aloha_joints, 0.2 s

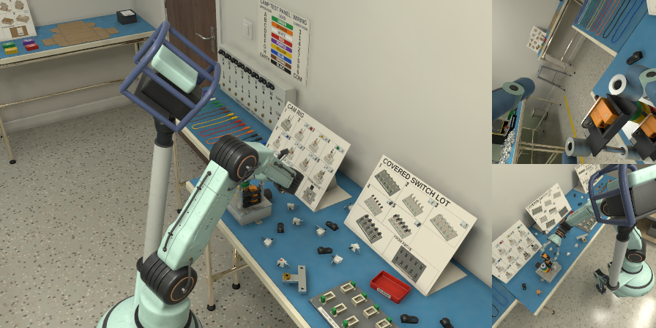R joints -40 22 105 85 64 47, 243 526 247, -41 87 -26, 11 -24 -96, 108, tips 0 -52 148, 60 28 147, -61 29 147. Torso joints 189. Base. Camera 88 -1042 1284, 7 83 -55, 100 -9 -1
[-0.703, 0.391, 1.840, 1.479, 1.116, 0.816, 0.76, 0.000, -0.052, 0.148, 0.060, 0.028, 0.147, -0.061, 0.029, 0.147, 0.189, 0.000, 0.000, 0.000]

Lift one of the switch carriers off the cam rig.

[-0.664, 0.329, 1.929, 1.488, 1.126, 0.782, 0.65, 0.000, -0.052, 0.148, 0.041, 0.023, 0.149, -0.043, 0.024, 0.149, 0.189, 0.000, 0.000, 0.000]
